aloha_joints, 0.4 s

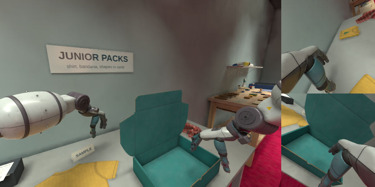R joints 51 143 -56 135 -30 5 147, 418 -554 149, 0 0 -100, 100 0 0, 119, tips 21 -14 152, 30 130 154, 6 130 155. L joints 131 9 -95 67 90 -52 13, 899 -196 172, 1 0 -100, -68 73 -1, 80, tips 21 -8 153, 30 -108 154, 6 -107 154. Torso joints 336. Base. Head -35 12. Camera 240 -54 539, 80 -56 -21, -57 -82 0
[2.278, 0.166, -1.659, 1.169, 1.566, -0.914, 0.219, 0.67, 0.021, -0.008, 0.153, 0.030, -0.108, 0.154, 0.006, -0.107, 0.154, 0.886, 2.492, -0.971, 2.351, -0.528, 0.079, 2.565, 1.00, 0.021, -0.014, 0.152, 0.030, 0.130, 0.154, 0.006, 0.130, 0.155, 0.336, 0.000, 0.000, 0.000, -0.609, 0.211]

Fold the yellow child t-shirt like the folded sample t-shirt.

[2.292, 0.222, -1.686, 1.223, 1.560, -0.902, 0.255, 0.52, 0.021, -0.017, 0.153, 0.030, -0.098, 0.154, 0.006, -0.098, 0.154, 0.885, 2.493, -0.970, 2.350, -0.528, 0.079, 2.566, 1.00, 0.021, -0.014, 0.152, 0.030, 0.130, 0.154, 0.006, 0.130, 0.155, 0.335, 0.000, 0.000, 0.000, -0.608, 0.211]
